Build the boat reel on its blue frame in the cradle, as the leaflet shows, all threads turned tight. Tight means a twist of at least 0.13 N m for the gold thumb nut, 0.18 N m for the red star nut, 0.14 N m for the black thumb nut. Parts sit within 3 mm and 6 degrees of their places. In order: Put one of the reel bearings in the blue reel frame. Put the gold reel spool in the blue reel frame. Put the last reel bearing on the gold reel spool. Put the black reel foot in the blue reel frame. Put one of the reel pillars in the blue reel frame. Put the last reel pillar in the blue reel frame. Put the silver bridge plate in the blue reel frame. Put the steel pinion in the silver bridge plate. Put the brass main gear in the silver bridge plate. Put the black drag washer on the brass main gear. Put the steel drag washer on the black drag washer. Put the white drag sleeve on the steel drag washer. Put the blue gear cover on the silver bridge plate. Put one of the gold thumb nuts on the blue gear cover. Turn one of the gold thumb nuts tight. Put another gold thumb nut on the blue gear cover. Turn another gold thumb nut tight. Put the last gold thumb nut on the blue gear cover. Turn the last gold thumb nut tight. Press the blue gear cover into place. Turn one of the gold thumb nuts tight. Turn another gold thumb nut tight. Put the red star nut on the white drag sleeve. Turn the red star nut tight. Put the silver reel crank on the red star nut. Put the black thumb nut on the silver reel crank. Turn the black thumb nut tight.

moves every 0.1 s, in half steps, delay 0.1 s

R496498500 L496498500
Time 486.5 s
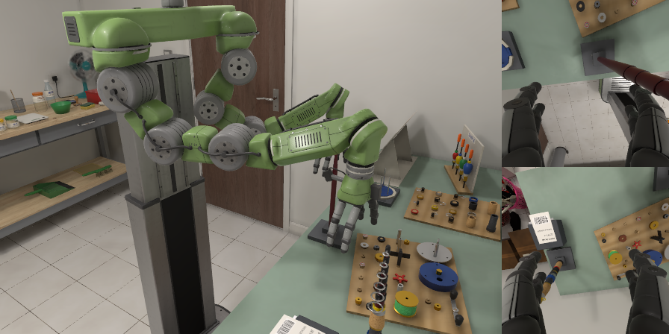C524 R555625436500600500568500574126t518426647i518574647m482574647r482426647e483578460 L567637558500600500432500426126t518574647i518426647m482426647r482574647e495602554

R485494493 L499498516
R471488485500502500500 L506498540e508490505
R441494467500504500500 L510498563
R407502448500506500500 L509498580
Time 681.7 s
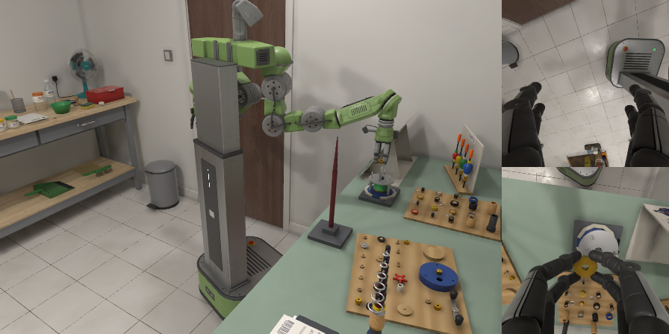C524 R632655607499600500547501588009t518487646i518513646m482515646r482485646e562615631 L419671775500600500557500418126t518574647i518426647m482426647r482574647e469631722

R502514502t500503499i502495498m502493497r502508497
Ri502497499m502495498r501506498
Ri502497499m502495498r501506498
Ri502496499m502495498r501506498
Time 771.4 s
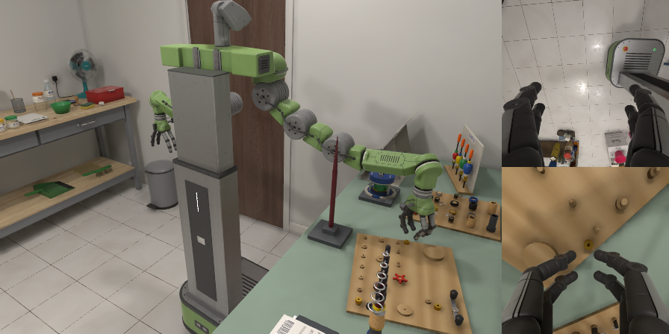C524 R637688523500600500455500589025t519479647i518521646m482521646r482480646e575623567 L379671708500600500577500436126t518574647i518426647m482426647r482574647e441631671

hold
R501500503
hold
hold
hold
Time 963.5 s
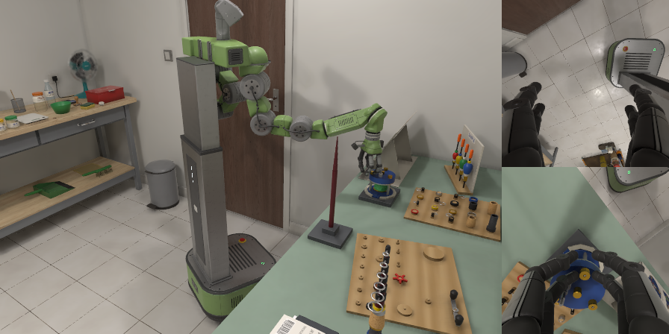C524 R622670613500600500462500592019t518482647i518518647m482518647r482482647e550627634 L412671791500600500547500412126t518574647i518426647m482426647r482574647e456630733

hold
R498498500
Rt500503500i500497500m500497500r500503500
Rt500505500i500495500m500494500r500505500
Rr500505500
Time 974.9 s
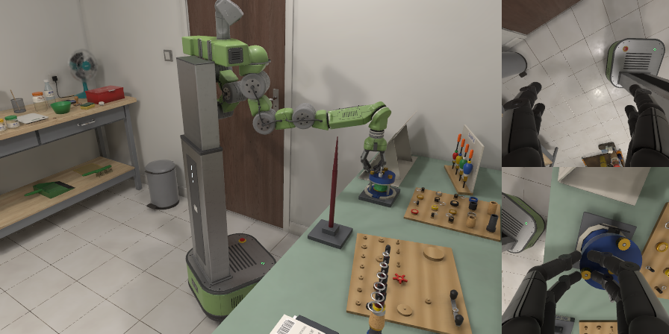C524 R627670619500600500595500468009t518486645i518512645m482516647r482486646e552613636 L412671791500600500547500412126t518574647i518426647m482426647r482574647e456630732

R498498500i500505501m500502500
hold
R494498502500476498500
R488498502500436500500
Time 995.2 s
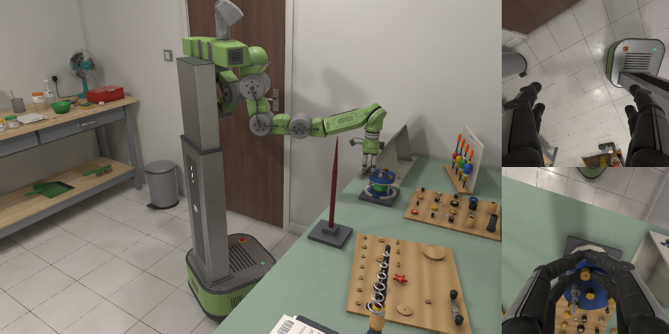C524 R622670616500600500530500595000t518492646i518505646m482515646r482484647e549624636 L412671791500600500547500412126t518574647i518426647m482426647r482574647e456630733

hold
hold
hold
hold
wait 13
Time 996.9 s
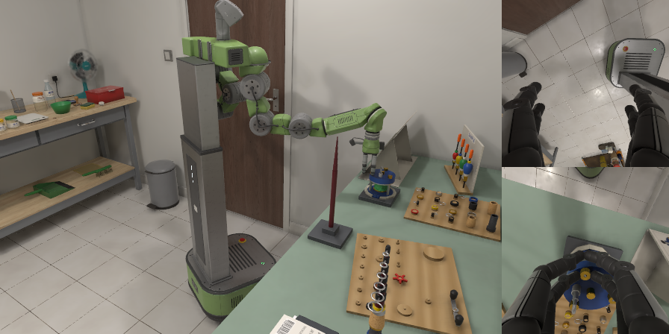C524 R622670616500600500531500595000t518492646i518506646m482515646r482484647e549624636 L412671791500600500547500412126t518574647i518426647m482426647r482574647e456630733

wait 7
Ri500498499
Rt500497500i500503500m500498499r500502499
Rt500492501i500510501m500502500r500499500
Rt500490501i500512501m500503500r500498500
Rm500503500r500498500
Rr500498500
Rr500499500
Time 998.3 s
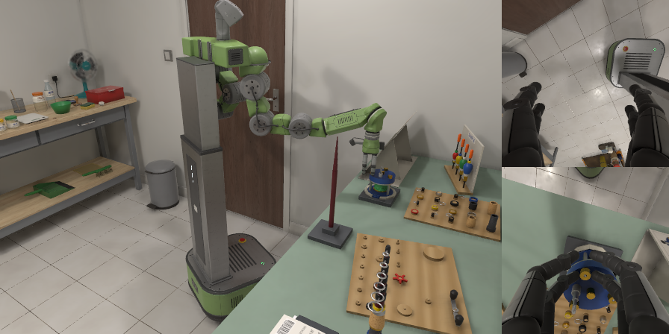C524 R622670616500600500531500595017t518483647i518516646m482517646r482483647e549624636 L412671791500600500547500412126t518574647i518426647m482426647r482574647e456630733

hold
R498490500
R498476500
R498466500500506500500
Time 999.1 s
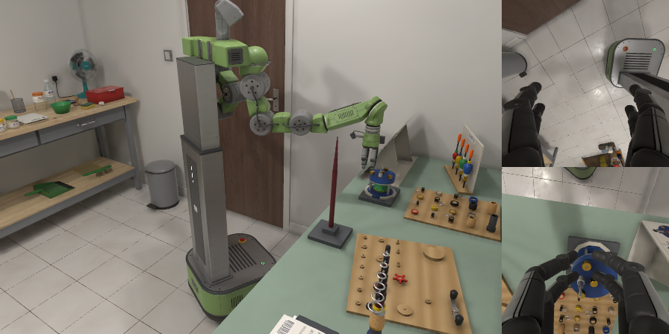C524 R622663616500600500548500588020t518482647i518518647m482518646r482482647e549620635 L412671791500600500547500412126t518574647i518426647m482426647r482574647e456630733

R496488496500594500500
R496490498500598498500
R498490496500600498500
R498492498500600500500
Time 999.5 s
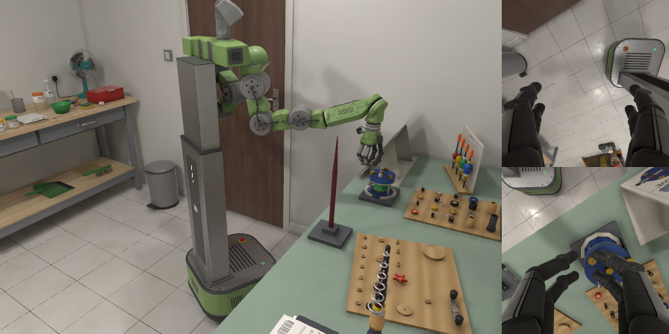C524 R622661615500600499595500530020t518482647i518518647m482518646r482482647e548613635 L412671791500600500547500412126t518574647i518426647m482426647r482574647e456630732

R498492498502600500500e500482498
R496496498500600500500e498496498
R496496496500602500500e498500498
R498496496500602498500e500500498
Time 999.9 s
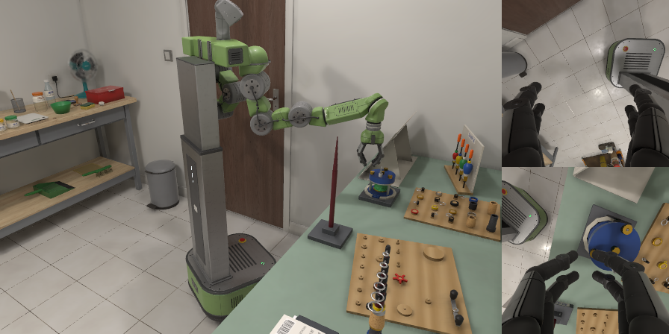C524 R621660615500600500595500468020t518482647i518518647m482518646r482482647e548611635 L412671791500600500547500412126t518574647i518426647m482426647r482574647e456630732

R498496496500600498500e500500498
R496502498500598500500e500502500
R496510498500594500500
R498526498500578500500e498518500 Le500498500
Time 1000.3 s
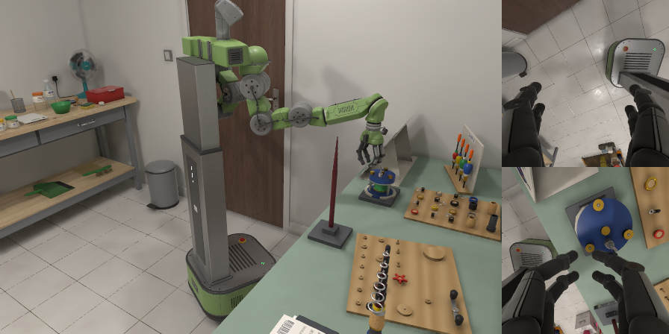C524 R621661614500600500543500410020t518482647i518518647m482518646r482482647e548611635 L412671791500600500547500412126t518574647i518426647m482426647r482574647e456630732

R498550498500556498500e498534500
R498554498500532500500e496534500
R498532500500514500500
R498506500
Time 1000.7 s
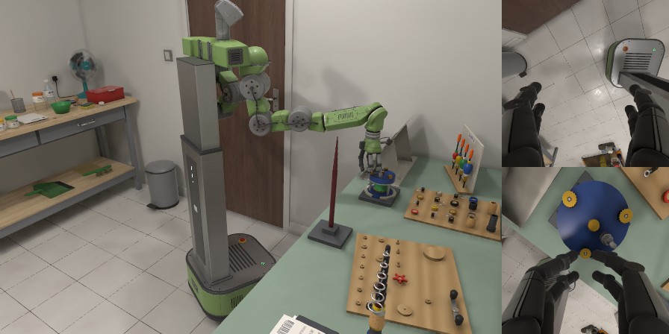C524 R621669614500600500517500401020t518482647i518518647m482518646r482482647e548615635 L412671791500600500547500412126t518574647i518426647m482426647r482574647e456630732

hold
hold
R498500500
R498502500t500503500i500497500m500498500r500503500
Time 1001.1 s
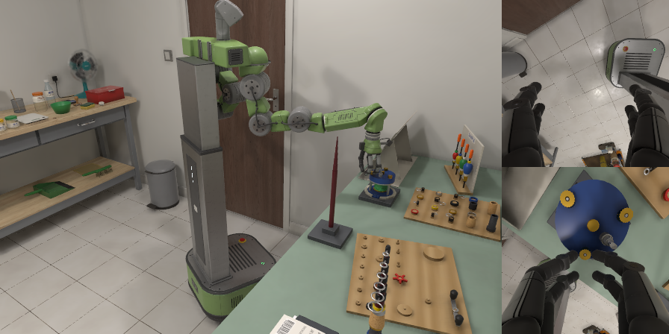C524 R621670614500600500517500401020t518482647i518518647m482518646r482482647e548616635 L412671791500600500547500412126t518574647i518426647m482426647r482574647e456630733

Rt500505500i500495500m500495500r500505500
Rt500505500i500495500r500505500
Rt500501500i500498500m500495500r500506500
Rt500500499i500500499m500495500r500506499
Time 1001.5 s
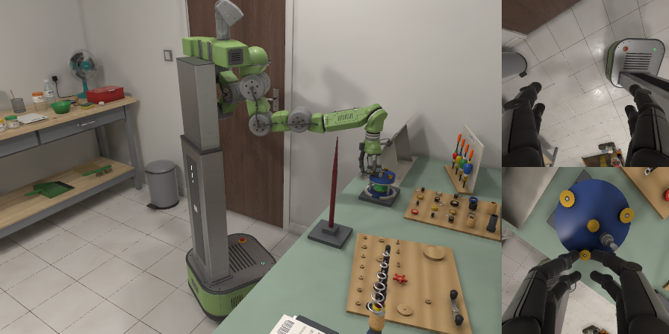C524 R621670614500600500517500401015t518485647i518516647m482514646r482486647e548616635 L412671791500600500547500412126t518574647i518426647m482426647r482574647e456630733

Rm500495500r500506500
Rm500495500r500505500
Rm500495500r500505500
Rm500495500r500505500
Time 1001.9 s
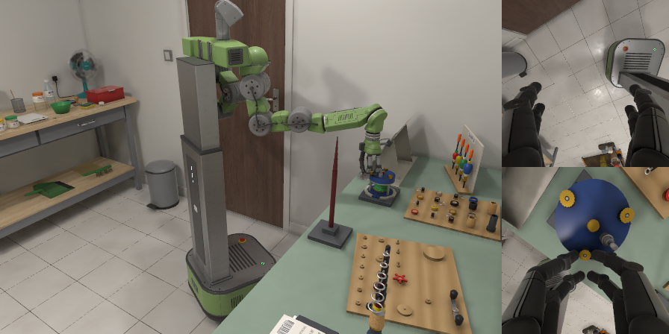C524 R621670614500600500517500401017t518484647i518516646m482509647r482492647e548616635 L412671791500600500547500412126t518574647i518426647m482426647r482574647e456630733

Rt500505498i500494498m500494497r500506497
Rt500515494i500479491m500480489r500520489
Rt500524488i500466481m500468478r500532477
Rt500526486i500463478m500465475r500535474
Rt500526486r500535475
hold
Rt500526486
R498496500500502498500
R500498502500518498500
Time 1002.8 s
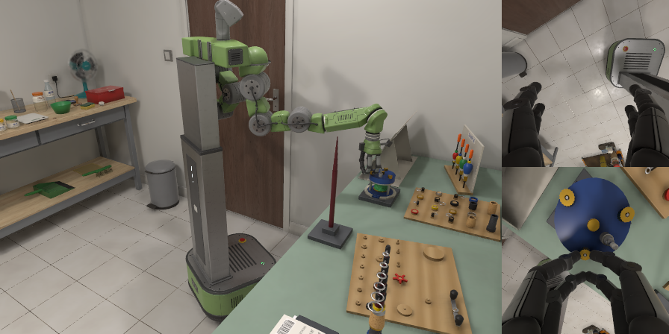C524 R621670614500600500517500401011t518487646i518514646m482505645r482496645e547617635 L412671791500600500547500412126t518574647i518426647m482426647r482574647e456630733

R498498506500534498500
R498498504500528500500
Rt501523488i500467481m500469479r500532479
R498496500t501517492i500475488m500476486r500524486
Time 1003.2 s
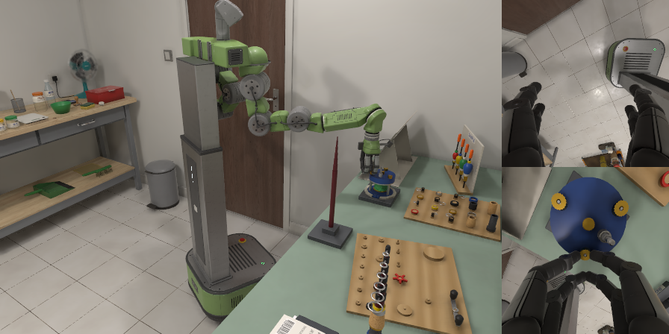C524 R621670614500600500500500400011t518487646i518514646m482505645r482496645e547616635 L412671791500600500547500412126t518574647i518426647m482426647r482574647e456630733

Rt500514494i500479491m500480490r500520489
R498498500500504500500t500516493i500477489m500478488r500523487
R498498502500518500500t500517492i500475488m500477487r500524486
R498498504500530500500i500475487m500476485r500524485
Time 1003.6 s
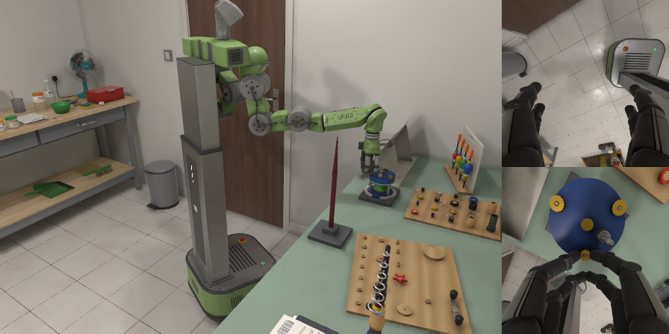C524 R621670614500600500495500400012t518486646i518514646m482506646r482496645e547615635 L412671791500600500547500412126t518574647i518426647m482426647r482574647e456630733

R498498504500524498500t500518491i500474487m500475485r500525485
Rt500520490i500472485m500473483r500527483
R498498500500502500500t501523489i500469483m500470481r500530480
Rt501525486i500466479m500467477r500533476
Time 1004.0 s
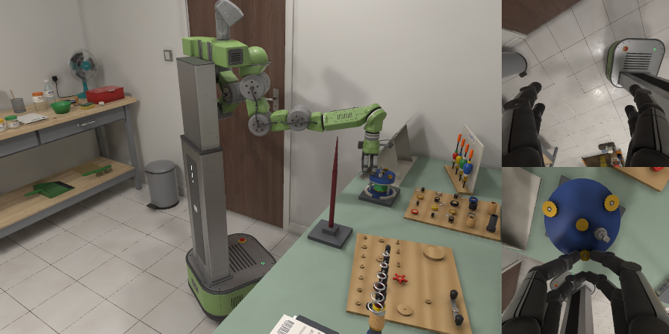C524 R621670615500600500484500401011t518486646i518514646m482505645r482496645e547615636 L412671791500600500547500412126t518574647i518426647m482426647r482574647e456630733

Rt501526486i500464478m500466476r500535475
hold
hold
hold
R498496502500518500500e498502502
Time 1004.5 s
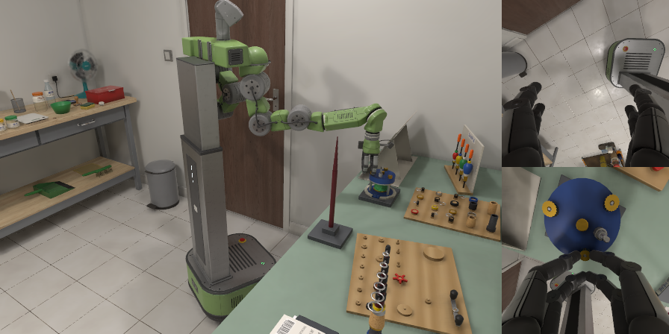C524 R621670615500600500484500401011t518487646i518513646m482505645r482496645e547614636 L412671791500600500547500412126t518574647i518426647m482426647r482574647e456630733

R498496506500532500500e500510502 Le500498500
R498498504500526500500
hold
R498496500500502498500
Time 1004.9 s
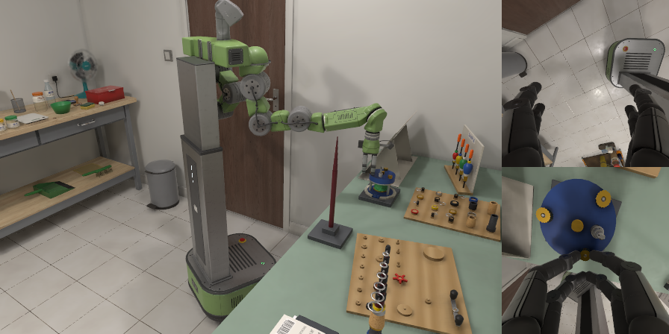C524 R622670616500600500469500405011t518487646i518513646m482505645r482496645e547616636 L412671791500600500547500412126t518574647i518426647m482426647r482574647e456630733

hold
hold
hold
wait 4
R498496502500516500500
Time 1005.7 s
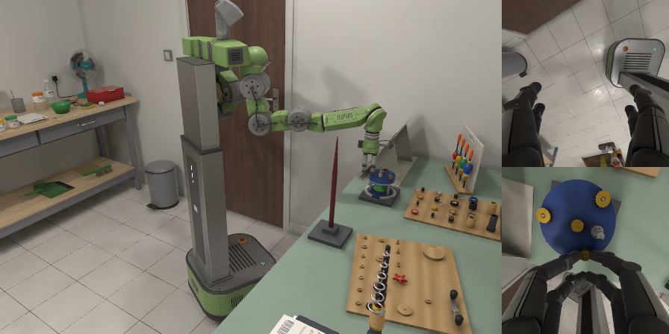C524 R622670616500600500469500405011t518487646i518513646m482505645r482496645e547616636 L412671791500600500547500412126t518574647i518426647m482426647r482574647e456630732

R500496504500530500500
R500496502500524500500
hold
hold
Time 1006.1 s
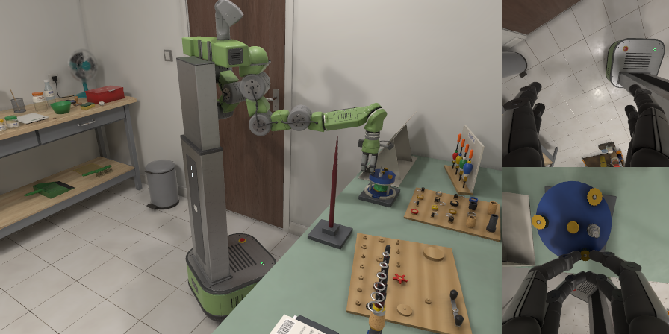C524 R622670616500600500456500410011t518487646i518513646m482505645r482496645e548615636 L412671791500600500547500412126t518574647i518426647m482426647r482574647e456630732

R498496502500516498500
R500496504500530498500
R500496502500524500500
hold
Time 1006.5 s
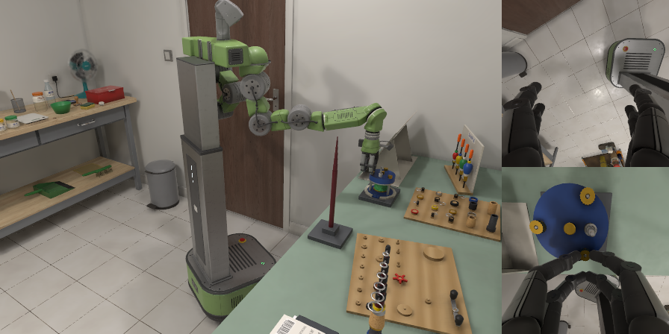C524 R622670617500600500444500417011t518487646i518513646m482505645r482496645e548614636 L412671791500600500547500412126t518574647i518426647m482426647r482574647e456630733

R498496500
hold
Rt500520490i499472485m500473483r500527483
Rt500507497i500490496m500490495r500510495
Rt500499500i500501500m500501500r500499500
Rt500499500i500501500m500501500r500499500
Rt500499500i500501500m500501500r500499500
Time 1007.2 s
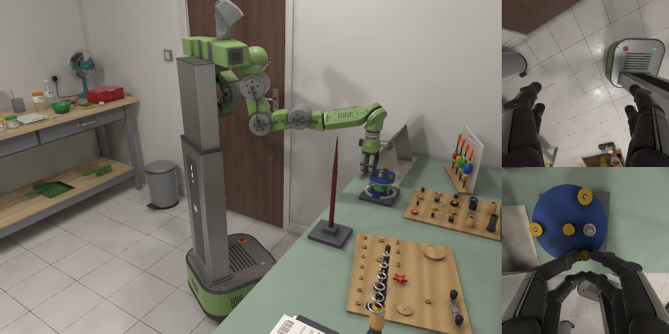C524 R622670617500600500444500417014t518485646i518515646m482507646r482494646e548614636 L412671791500600500547500412126t518574647i518426647m482426647r482574647e456630732

Rt500498500i500502500m500502500r500499500
Rt500497500i500503500m500503500r500497500
hold
Ri500501500m500506500r500494500
Rt501500500m500507500r500491500
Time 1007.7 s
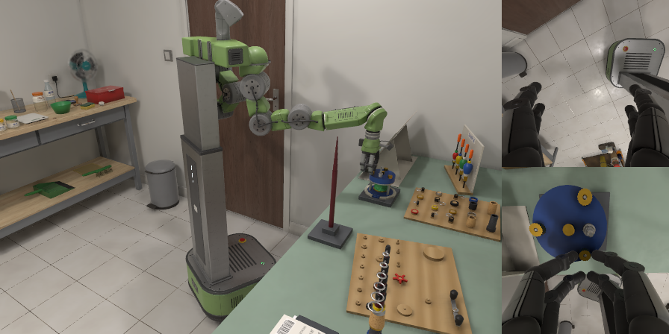C524 R622670617500600500444500417020t518482646i518518646m482510646r482492646e548614636 L412671791500600500547500412126t518574647i518426647m482426647r482574647e456630732

R496498500500494500500t501501500
R494496494500458500500
R492496486500418500500m500502501r500497501
R494498484500398500500e500526494 Le500498500
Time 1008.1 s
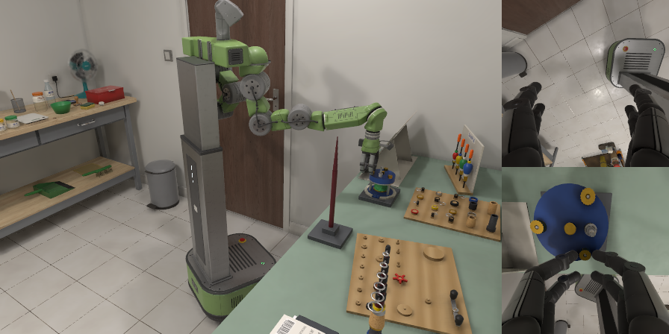C524 R622670616500600500454500411020t519482646i518518646m482516646r482484646e548614636 L412671791500600500547500412126t518574647i518426647m482426647r482574647e456630732

R496502484500400500500t500502500i500498500m500499500r500502500
R498500490500434500500t500504500i500496500m500495500r500505500
Rt500504500
Rt500499500i500496500m500496500r500505500
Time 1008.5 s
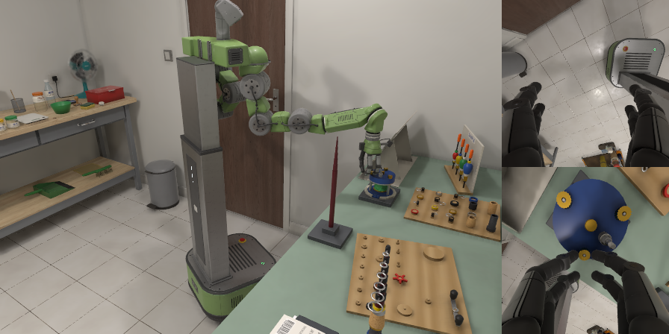C524 R621670613500600500517500401016t519484647i518516646m482515646r482485647e548618635 L412671791500600500547500412126t518574647i518426647m482426647r482574647e456630732

Ri500501500m500495500r500505500
Rm500495500r500505500
Ri500501500m500495500r500505500
Rm500495500r500505500
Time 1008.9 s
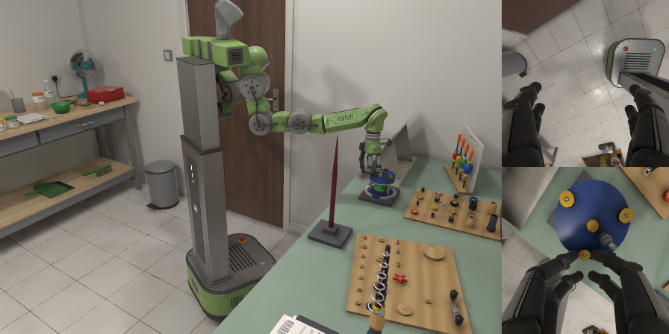C524 R621670613500600500517500401018t519482647i518516647m482510647r482490647e548618635 L412671791500600500547500412126t518574647i518426647m482426647r482574647e456630732

Rm500495500r500505500
Rt500510496i500485494m500487493r500513493
Rt500502500i500498500m500497500r500503500
Rt500501500i500498500m500496499r500504499
Rt500511496i500484493m500482491r500518491
Rt500522489i500469483m500468479r500532479
Rt500526486i500463477m500462472r500538472
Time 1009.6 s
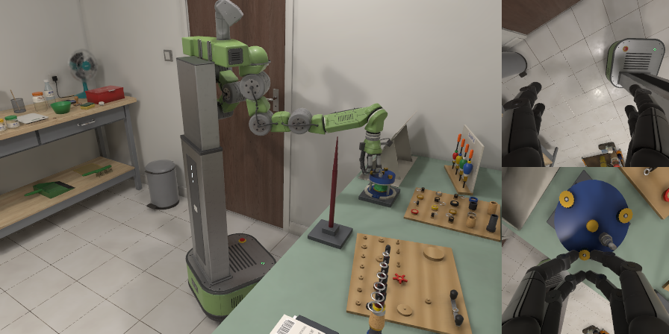C524 R621670613500600500517500401014t519484646i518514646m482506647r482494647e548618635 L412671791500600500547500412126t518574647i518426647m482426647r482574647e456630732

Ri500465478m500463473
Rt499519489i500469481m500464474r500536474
Rt499520489i500469480m500463473r500537473
R496504502500504500500
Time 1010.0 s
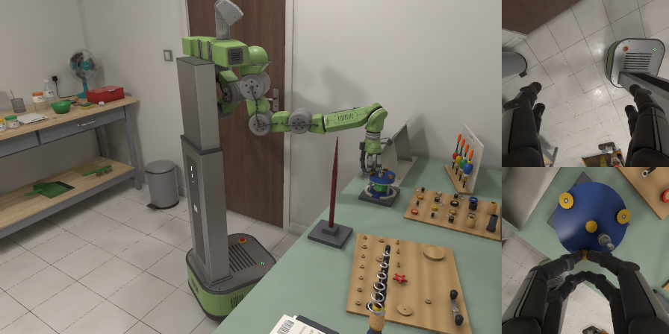C524 R622669613500600500517500401003t519490644i518509644m482505646r482495646e548618635 L412671791500600500547500412126t518574647i518426647m482426647r482574647e456630732

R494504506500526500500
R494504508500546500500
R494504508500538502500
hold
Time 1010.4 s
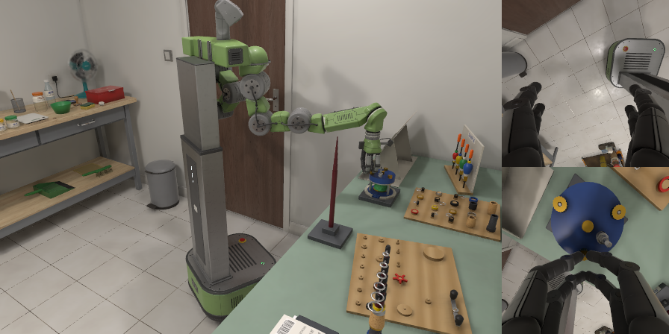C524 R622669614501600500500500400003t517490644i518509644m482505646r482495646e547617635 L412671791500600500547500412126t518574647i518426647m482426647r482574647e456630732

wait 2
Rt501518491i500472483m500467477r500533477
Rt501508497i500485493m500484490r500517490
Rt501496502i500502501m500505499r500495499
Rt501492503i500509503m500513501r500487501
Rt501490503i500510503m500512501r500487501
